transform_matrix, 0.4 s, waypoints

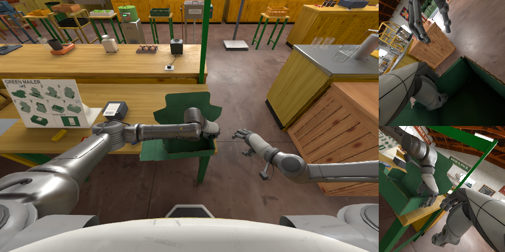R 442 -249 914, 41 20 -89, 80 39 46, 71, tips 11 7 134, 25 94 135, 6 94 135, -11 95 131. L 537 -123 836, 18 1 -98, -7 100 0, 3, tips 17 -40 133, 23 -59 134, 7 -59 134, -11 -60 130. Base. Head 0 52. Camera 126 -1 1463, 62 0 -78, 0 -100 0
right matrix: -0.442 0.797 0.412 0.442 0.897 0.393 0.201 -0.249 -0.002 0.459 -0.889 0.914; gripper: 0.071; thumb: 0.011 0.007 0.134; index: 0.025 0.094 0.135; middle: 0.006 0.094 0.135; ring: -0.011 0.095 0.131
left matrix: -0.982 -0.072 0.177 0.537 -0.071 0.997 0.010 -0.123 -0.177 -0.003 -0.984 0.836; gripper: 0.003; thumb: 0.017 -0.040 0.133; index: 0.023 -0.059 0.134; middle: 0.007 -0.059 0.134; ring: -0.011 -0.060 0.130
base: 0.000 0.000 0.000
head: 0.001 0.899

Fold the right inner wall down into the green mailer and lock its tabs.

right matrix: -0.442 0.798 0.411 0.444 0.897 0.393 0.202 -0.249 -0.001 0.458 -0.889 0.914; thumb: 0.011 0.008 0.134
left matrix: -0.984 0.033 0.174 0.529 0.032 0.999 -0.006 -0.124 -0.175 0.000 -0.985 0.835; gripper: 0.000; thumb: 0.020 -0.071 0.118; index: 0.022 -0.044 0.127; middle: 0.006 -0.051 0.130; ring: -0.011 -0.058 0.129
head: 0.003 0.899
